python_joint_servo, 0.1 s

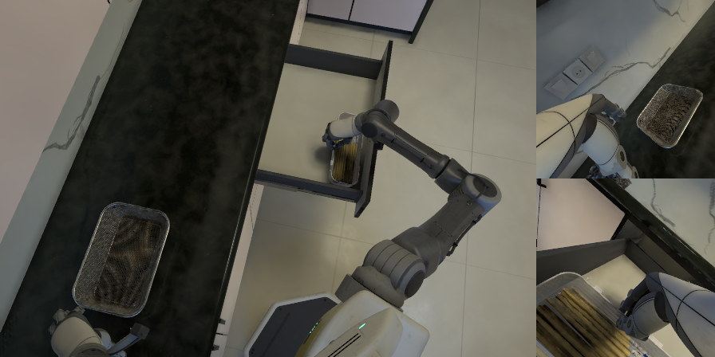R joints -31 61 24 107 90 -58 -43, 365 -621 699, 5 0 -100, 86 51 4, 0, tips 17 43 134, 25 58 135, 7 57 134, -12 54 132. L joints 90 74 -42 118 -93 101 -116, 482 197 1139, 0 0 -100, -100 0 0, 104, tips 9 10 133, 25 -112 135, 6 -113 135, -11 -113 131. Torso joints 602. Base. Camera 206 29 2004, 20 -30 -93, -83 -56 0
right.servo_j([-0.539, 1.066, 0.426, 1.874, 1.574, -1.010, -0.750])
right.gripper.move(0.000)
right.move_thumb(0.017, 0.043, 0.134)
right.move_index(0.025, 0.058, 0.135)
right.move_middle(0.007, 0.057, 0.134)
right.move_ring(-0.012, 0.054, 0.132)
left.servo_j([1.576, 1.288, -0.729, 2.063, -1.616, 1.769, -2.026])
left.gripper.move(0.104)
left.move_thumb(0.009, 0.010, 0.133)
left.move_index(0.025, -0.112, 0.135)
left.move_middle(0.006, -0.113, 0.135)
left.move_ring(-0.011, -0.113, 0.131)
torso.move(0.602)
base.move(0.000, 0.000, 0.000)

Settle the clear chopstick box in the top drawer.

right.servo_j([-0.564, 0.983, 0.527, 1.863, 1.690, -0.995, -0.893])
right.move_thumb(0.018, 0.058, 0.128)
right.move_index(0.023, 0.049, 0.132)
right.move_middle(0.007, 0.054, 0.133)
right.move_ring(-0.012, 0.050, 0.130)
